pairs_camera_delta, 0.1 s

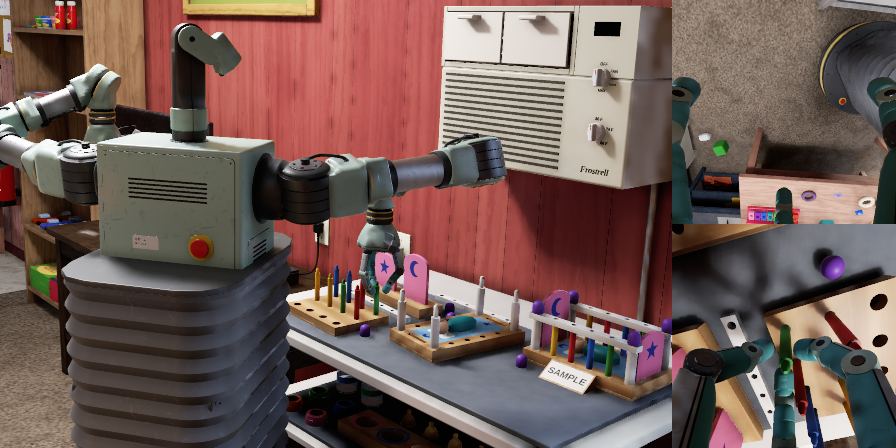R 93 142 1930, -2 97 23, -98 -7 20, 21, tips 0 -19 147, 16 9 146, -16 9 146. L -540 -85 2001, -2 97 22, 97 8 -25, 142, tips 0 82 147, 71 -41 147, -71 -41 147. Base. Camera 669, 2 -97 -23

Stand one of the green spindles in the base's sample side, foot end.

R: position x=+0 y=+0 z=+0 grip=-1 thumb thumb_x=+0 thumb_y=+3 thumb_z=+0 index index_x=-2 index_y=-1 index_z=+0 middle middle_x=+2 middle_y=-1 middle_z=+0 | L: position x=+0 y=+0 z=+0 rotation rx=+0.0 ry=+0.0 rz=-0.1 | base forward=+0 left=+0 turn_left=+0.0
